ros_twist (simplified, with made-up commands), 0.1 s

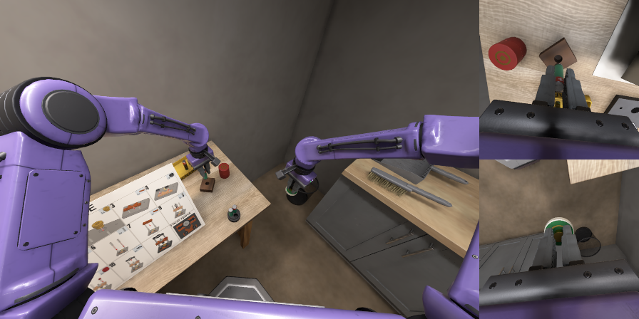R 477 -182 140, 0 0 -100, 79 62 0, 15. L 542 184 126, 0 0 -100, -70 71 0, 17. Base. Camera 129 5 686, 66 4 -75, 6 -100 0

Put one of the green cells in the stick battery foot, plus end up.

right_twist: {linear: {x: 0.000, y: 0.000, z: 0.000}, angular: {x: 0.00, y: 0.00, z: 0.00}}
right_gripper: {position: 0.000}
left_twist: {linear: {x: -0.140, y: -0.149, z: 0.072}, angular: {x: 0.00, y: 0.00, z: 0.00}}
left_gripper: {position: 0.000}
cmd_vel: {linear: {x: 0.000, y: 0.000}, angular: {z: 0.00}}
